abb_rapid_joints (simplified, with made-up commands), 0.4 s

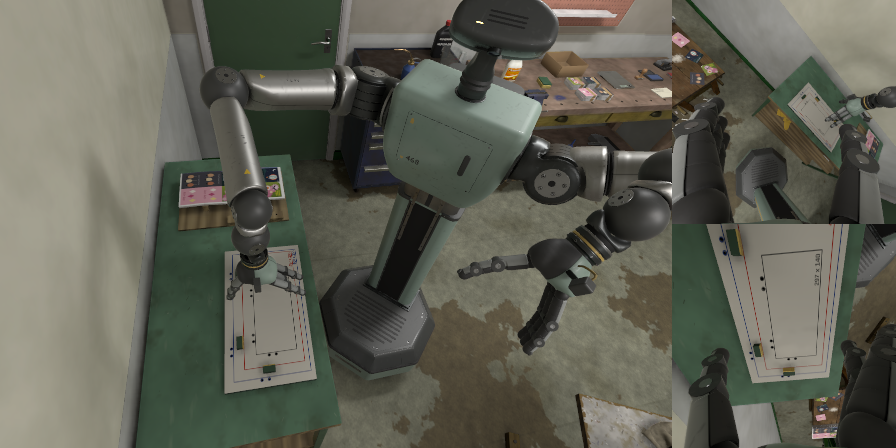R joints 104 41 -114 101 -72 8 18, 533 -226 996, -1 3 -100, -67 74 2, 126, tips 0 -75 145, 23 101 131, 0 74 147, -23 103 129. L joints 15 117 21 140 -47 21 -105, 449 229 1311, 57 -37 -73, -14 -92 36, 126, tips 0 76 145, 23 -74 147, 0 -74 147, -23 -74 147. Torso joints 814. Base. Camera 850 98 1848, -56 -26 -78, -53 85 10
T_ROB_R: MoveAbsJ [103.8,40.7,-114.0,101.2,-72.2,8.3,17.6], v10, fine, tool0;
T_ROB_R: g_MoveTo 126.1;
T_ROB_R: Set_thumb [0.0,-75.4,145.1];
T_ROB_R: Set_index [23.0,101.2,130.5];
T_ROB_R: Set_middle [0.0,74.4,146.8];
T_ROB_R: Set_ring [-23.0,102.5,129.0];
T_ROB_L: MoveAbsJ [14.6,116.9,21.3,140.5,-47.1,20.8,-104.8], v10, fine, tool0;
T_ROB_L: g_MoveTo 126.1;
T_ROB_L: Set_thumb [0.0,75.7,144.9];
T_ROB_L: Set_index [23.0,-74.1,146.5];
T_ROB_L: Set_middle [0.0,-74.1,146.5];
T_ROB_L: Set_ring [-23.0,-74.1,146.5];
Set_torso [813.8];
Set_base [0.0,0.0,0.0];

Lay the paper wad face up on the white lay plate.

T_ROB_R: MoveAbsJ [103.8,40.8,-114.0,101.2,-72.1,8.3,17.6], v300, fine, tool0;
T_ROB_R: Set_thumb [0.0,-75.2,145.5];
T_ROB_R: Set_index [23.0,102.1,129.7];
T_ROB_R: Set_middle [0.0,74.3,146.9];
T_ROB_R: Set_ring [-23.0,103.1,128.4];
T_ROB_L: MoveAbsJ [14.5,117.0,21.4,140.5,-47.1,20.8,-104.7], v300, fine, tool0;
Set_base [-83.8,-86.1,0.5];
